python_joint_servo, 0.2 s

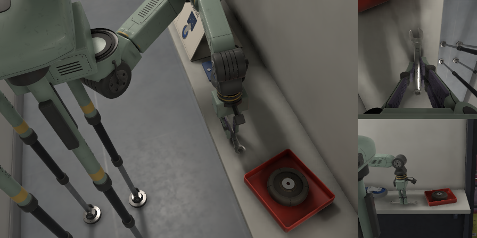R joints -36 106 81 131 73 86 -4, 523 -188 32, 1 0 -100, -100 3 -1, 13. Torso joints 620. Camera 333 -761 863, 5 62 -78, 96 -25 -13
arm.servo_j([-0.627, 1.850, 1.416, 2.290, 1.266, 1.499, -0.074])
arm.gripper.move(0.013)
torso.move(0.620)

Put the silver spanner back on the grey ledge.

arm.servo_j([-0.725, 1.899, 1.344, 2.327, 1.186, 1.504, -0.270])
arm.gripper.move(0.000)
